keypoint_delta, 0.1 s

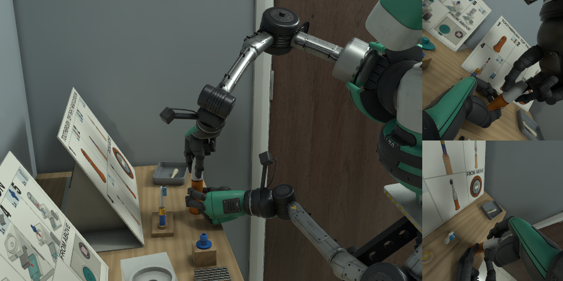R -37 449 1045, 0 100 0, -31 0 95, 19, tips 16 29 124, 24 62 125, 6 64 125, -10 41 58, -22 41 53. L -35 507 1038, -55 21 81, 82 0 57, 20, tips 16 -26 124, 25 -61 126, 7 -62 125, -10 -43 56, -22 -42 51. Base. Camera 562, 0 34 94, 100 1 0

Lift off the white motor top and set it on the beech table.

R500500501506499519496499480t500521493i498490497m500491497r500501498l500500499 L500501500488501491512501508t506459481i494525488m498516493r500500500l500500500 B500500500
